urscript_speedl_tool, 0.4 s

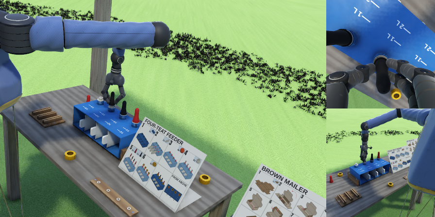R -174 875 1873, -2 100 2, -98 -3 21, 19, tips 0 -21 176, 15 21 177, -15 19 177. Base. Camera 1093, 6 43 90, 99 -14 0

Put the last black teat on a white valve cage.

speedl(in_tool([-0.001, 0.000, 0.016, 0.00, 0.00, 0.00]), a=5)
rq_move(246)
set_thumb([0.000, 0.000, 0.000])
set_index([0.000, 0.000, 0.000])
set_middle([0.000, 0.000, 0.000])
set_base([0.000, 0.000, 0.000])
